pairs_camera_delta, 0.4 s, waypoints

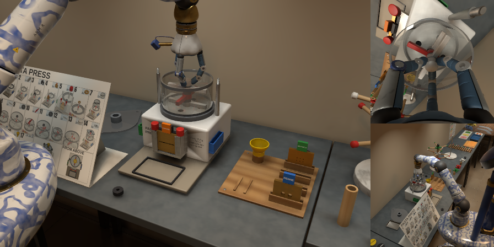R 5 -132 1113, 1 86 51, 44 -45 77, 20, tips 0 -19 145, 14 8 145, -16 9 145. Base. Camera 654, -2 -88 -48

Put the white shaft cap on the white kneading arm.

position x=-1 y=+0 z=+0 rotation rx=+0.0 ry=-0.1 rz=+0.1 grip=+4 thumb thumb_x=+0 thumb_y=-2 thumb_z=-1 index index_x=+2 index_y=+1 index_z=+0 middle middle_x=-1 middle_y=+1 middle_z=+0 | base forward=+0 left=+1 turn_left=+0.0
